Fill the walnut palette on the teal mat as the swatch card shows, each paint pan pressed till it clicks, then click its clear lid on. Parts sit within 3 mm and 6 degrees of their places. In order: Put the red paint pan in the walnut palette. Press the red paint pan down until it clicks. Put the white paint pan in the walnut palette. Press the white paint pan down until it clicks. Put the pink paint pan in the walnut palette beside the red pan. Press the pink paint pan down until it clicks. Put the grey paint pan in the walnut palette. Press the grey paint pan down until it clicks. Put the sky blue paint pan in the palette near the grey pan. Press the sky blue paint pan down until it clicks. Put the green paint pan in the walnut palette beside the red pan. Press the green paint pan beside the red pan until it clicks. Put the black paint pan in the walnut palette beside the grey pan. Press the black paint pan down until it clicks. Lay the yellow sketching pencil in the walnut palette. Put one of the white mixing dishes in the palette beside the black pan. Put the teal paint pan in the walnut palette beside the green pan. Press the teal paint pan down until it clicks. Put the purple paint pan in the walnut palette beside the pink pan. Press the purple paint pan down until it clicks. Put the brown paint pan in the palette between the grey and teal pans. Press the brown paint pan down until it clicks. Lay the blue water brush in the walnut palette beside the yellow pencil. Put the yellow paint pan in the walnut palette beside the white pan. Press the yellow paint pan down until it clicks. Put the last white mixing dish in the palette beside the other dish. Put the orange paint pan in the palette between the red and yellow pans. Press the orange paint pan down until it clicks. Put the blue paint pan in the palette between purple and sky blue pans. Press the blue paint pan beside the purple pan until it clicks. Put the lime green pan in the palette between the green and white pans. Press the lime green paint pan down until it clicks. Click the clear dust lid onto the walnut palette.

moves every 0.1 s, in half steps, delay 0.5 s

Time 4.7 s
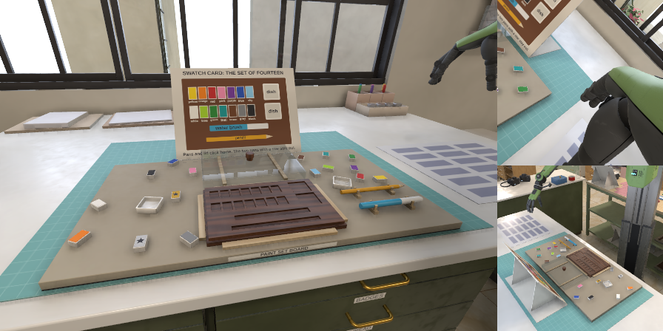C526 R627521407500600500445500584096t515488623i521606624m504606625r487607622e634429331

hold
Rm500498500
Ri498500500m500481499r500489501
Ri496500500m500456485r500458494
Ri495500500m502444462r502436467
Rm502458456r503448447
Ri498500500m502481468r502477457
Rr501496478
Rm500499494r500499493
Rt500501500i500499500m500500495r500500495
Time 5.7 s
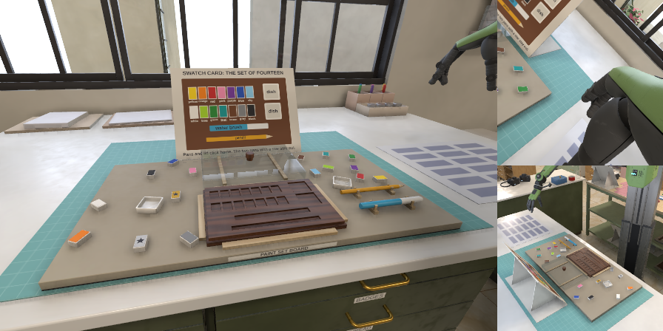C526 R627521407500600500445500584087t515488623i518605624m504573618r487578620e634429331

R491508495505504504500t500509501i499491501r500501496
R481522489511510509500t500513501i500488501
R472534481514516512500t500515501i500485501
R467536480515518513500t500513500i500486500
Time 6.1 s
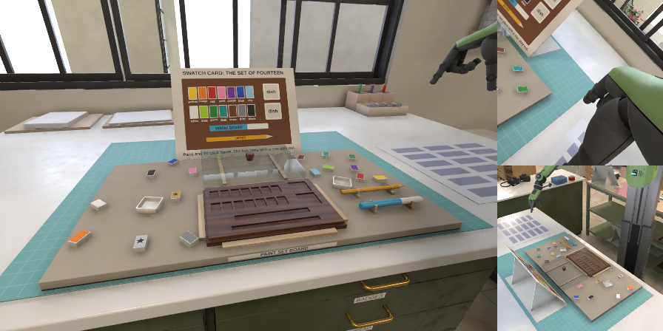C526 R627521407500600500445500584072t515488623i516605624m506543578r490540571e634429331

R464534480515520513500t500513500i500487500
R464534480515520513500t500514500i500488500
R463536482514520512500t500513500i500489500
R462536480512520510500t500504500i500495500
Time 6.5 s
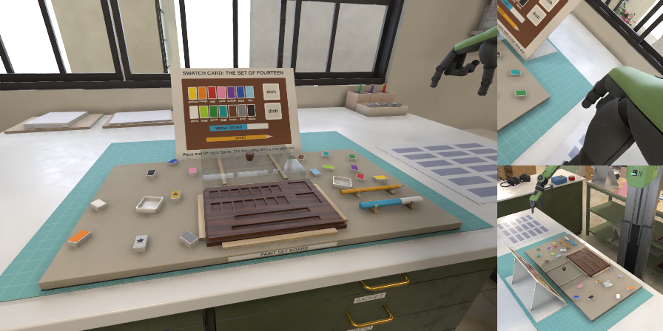C526 R624524406496600505449494586056t515498624i515595625m506543574r490540566e636431329

R460536482512522510500t501516497i502484497m500500498r500500498
R460534482511524509500t500502500i500498500m500500501r500499500
R457534482508524509500i500499500m500500501r500500501
R455536482506526508500i498506501r500500501
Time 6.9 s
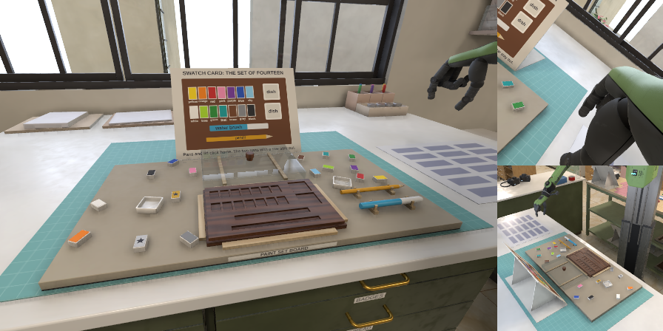C526 R617531403489598516463481591032t515514624i515578625m506543574r490540566e643440320

R452538485504526508500
R449538488502526507500
R448536490499526507500
R447536492495526506500
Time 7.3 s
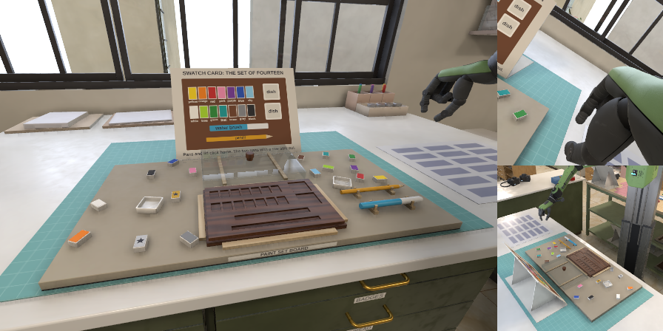C526 R609538399486596525479472594017t516524624i516569625m506543574r490540565e646455311

R448534493493524505500
R449534496489524504500
R449532496487522502500
R449532496485522503500
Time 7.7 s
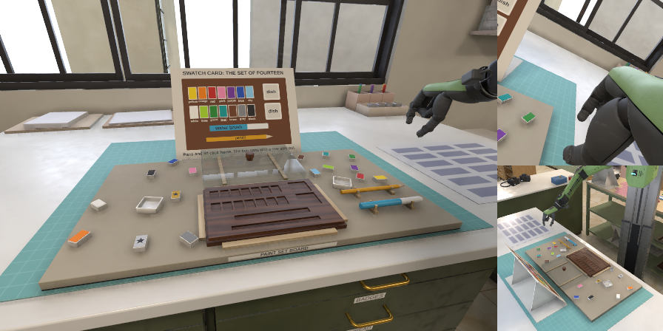C526 R599546396486594530499469595022t515521624i515573625m506543574r490540566e642474302

R450530497483520504500
R450528497482520503500
R453526497482518503500
R453524497479518503500
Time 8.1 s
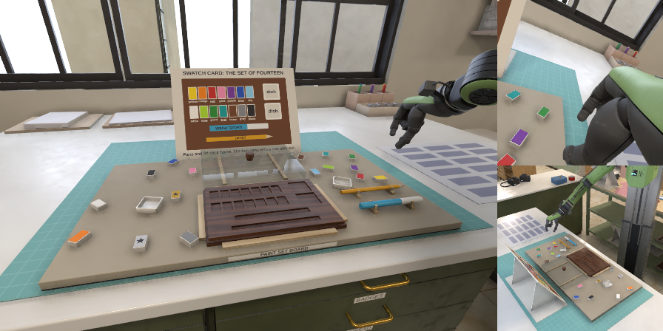C526 R588553395488596527517476595023t515521624i515573625m506543574r490540566e630491298

R466518497485512503500
R482508500492506501500
hold
hold
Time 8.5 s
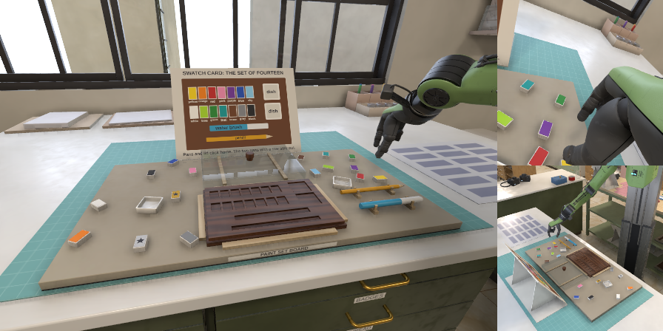C526 R578559394489598516531488594023t515521624i515573625m506543574r490540566e616502299

hold
hold
R498500499
R498510499e501510498
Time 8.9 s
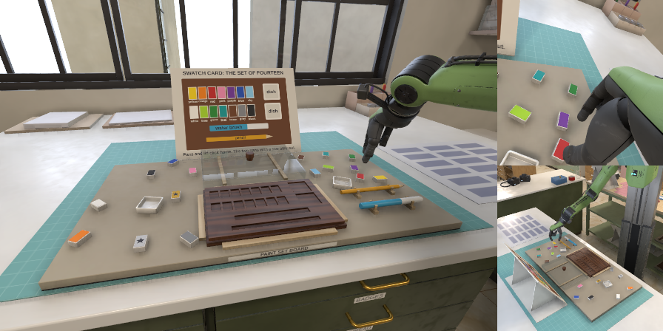C526 R572562393488599508538497592023t515521624i515573625m506543574r490540566e605506301

R500528500e501526498
R500544500e498542499
R500552500e498548499
R498554499e498548499
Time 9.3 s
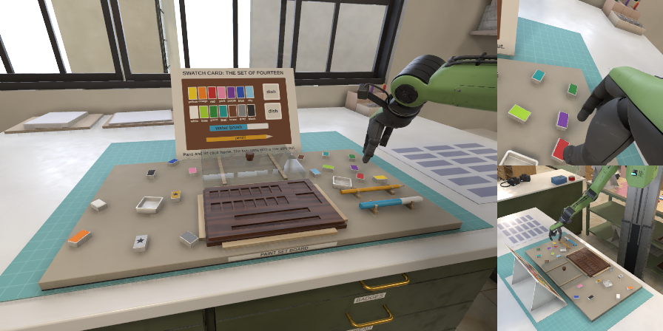C526 R573562393488599508538497592023t515521624i515573625m506543574r490540566e605506301

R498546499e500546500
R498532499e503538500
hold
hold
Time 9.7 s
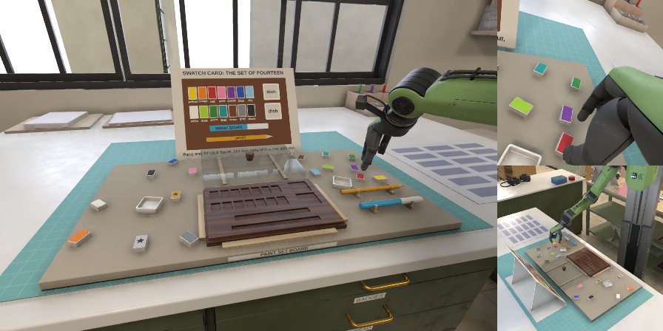C526 R573569393488599508538497593023t515521624i515573625m506543574r490540566e605511301

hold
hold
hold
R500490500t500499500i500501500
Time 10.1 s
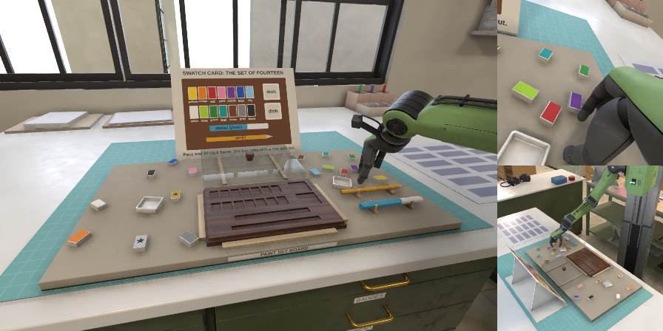C526 R572577393488599508538497593023t515521624i515573625m506543574r490540566e605520301

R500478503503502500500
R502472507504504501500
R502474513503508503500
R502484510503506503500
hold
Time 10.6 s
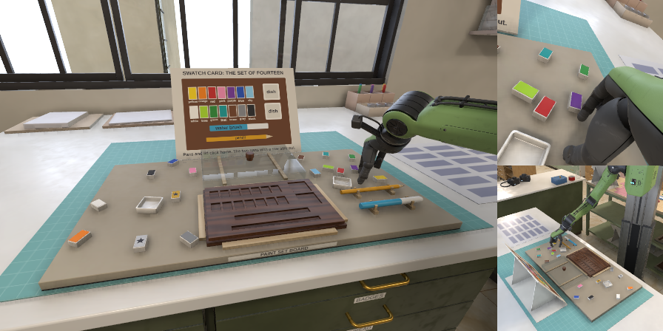C526 R572577393488599508538497593023t515521624i515573625m506543574r490540566e605521301

R500500500500500500500
hold
hold
B500500501
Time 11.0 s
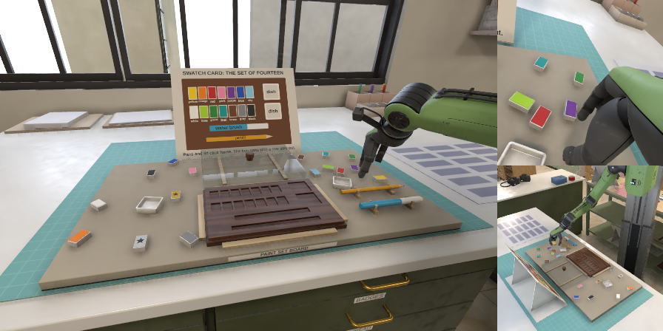C526 R573572394488599511541495591024t515520624i515574625m506543574r490540566e607520302

B500500510
B500500523
B500500531
R497500500 B500500525
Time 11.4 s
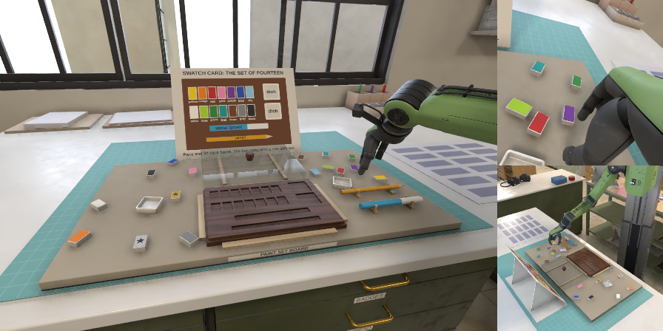C526 R573572395487599511542495591024t515520624i515574625m506543574r490540566e607520303

hold
hold
R504500498
hold
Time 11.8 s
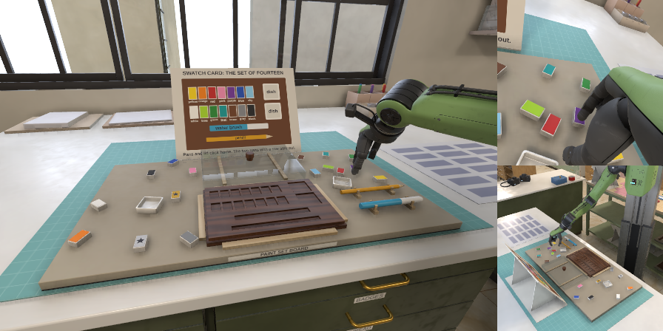C526 R567572396487599511538495592024t515520624i515574625m506543574r490540566e605520304

hold
hold
R501506517502504504500
R505516531504508508500
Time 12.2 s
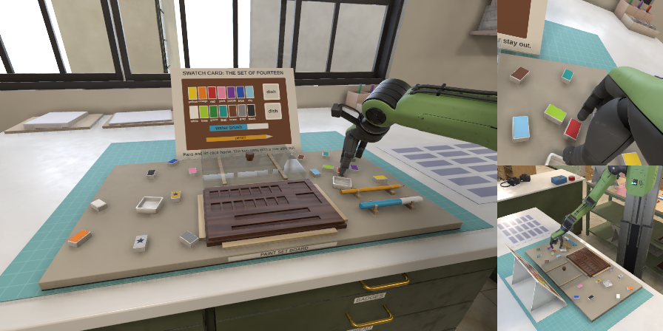C526 R561572397487599510535495594024t515520624i515574625m506543574r490540566e601520307

R505526525501508508500
R501530511
R500520503
hold
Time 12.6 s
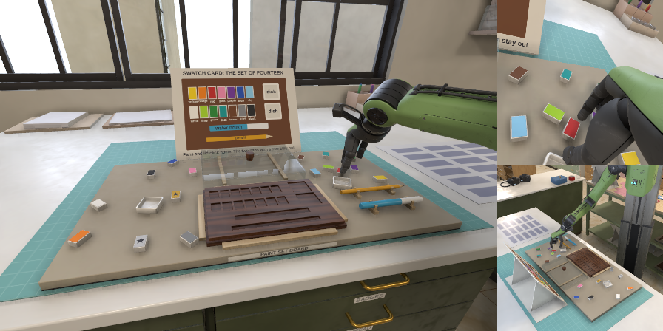C526 R561572397487599511535495593024t515520624i515574625m506543574r490540566e602520307

hold
hold
hold
Rt500505500i500493500
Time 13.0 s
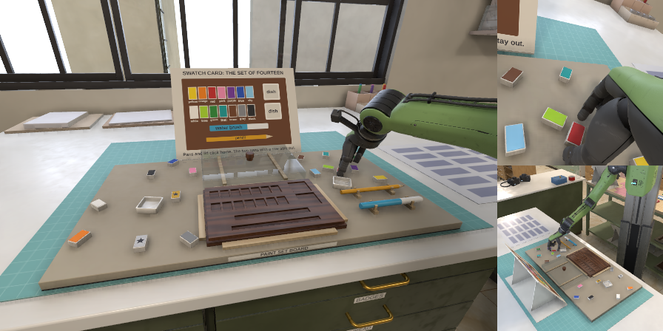C526 R562577401482598512539496592024t515520624i515574625m506543574r490540566e599520309

Ri500490500
Rt500505500i500496500
Rt500504500i500496500
Rt500502500
Rt500506498i501492498m500500498r500500498
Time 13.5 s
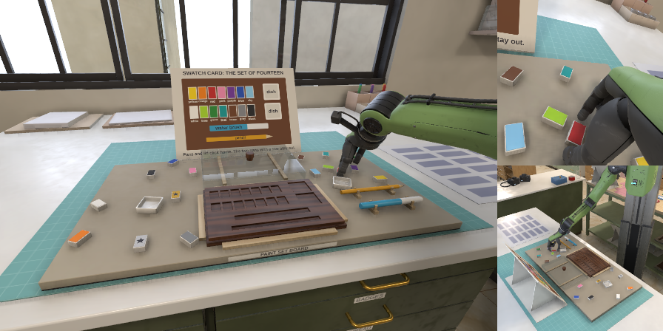C526 R562577401482598512539496592024t515520624i515574625m506543574r490540566e598520309

Rt501511497i502488496m500500497r500500497
Rt501512497i502487496m500500497r500500497
R498490499t501513497m500500497r500500497
R498474499500500497500m500500497r500500497
R495456493499498492500m500500497
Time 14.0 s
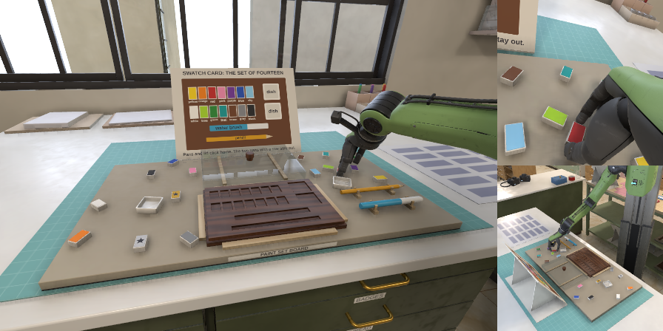C526 R562577401482598512539496592016t515525625i515567626m506543574r490540566e598520309

R489444485496492486500m500500497r500500497
R487452484496490486500
R492476491m500500497r500501497
R497494497
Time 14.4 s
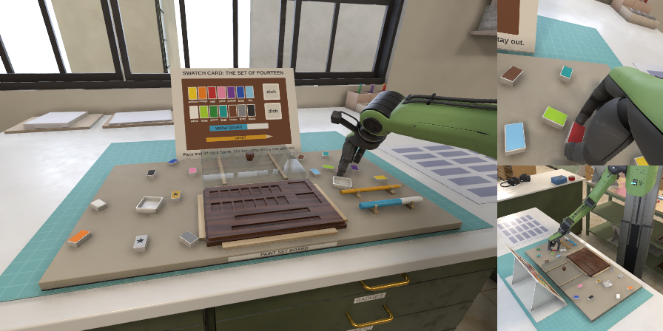C526 R562577401482598512539496592014t515525624i516565625m506543571r490540563e599520309

Rm500500497r500501498
hold
hold
Rm500501499r500501499
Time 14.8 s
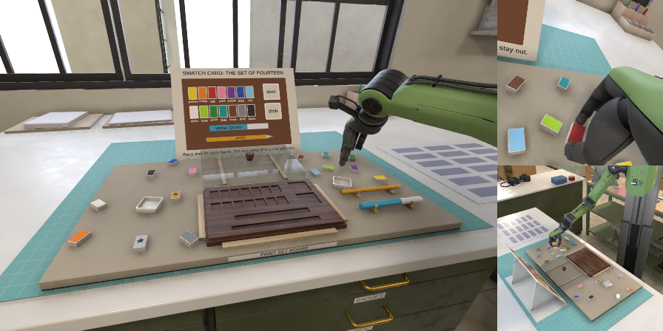C526 R561567399490599510535494593014t515525624i516565625m506543567r490540559e600519309

R497500500
hold
hold
hold
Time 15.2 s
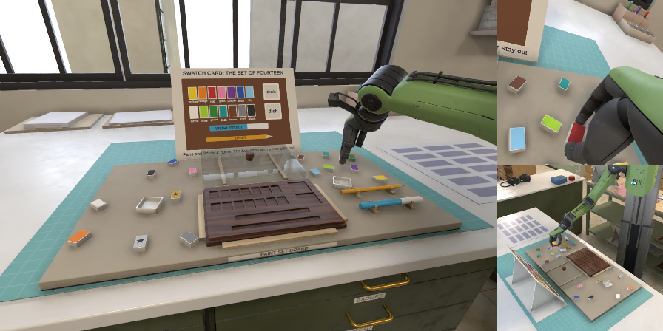C526 R560566398490599509534494594014t515525624i516565625m506543564r490542557e600519309

B500500504
B500500516
B500500532
R497500500 B500500549
R494500500 B500500561
B500500570
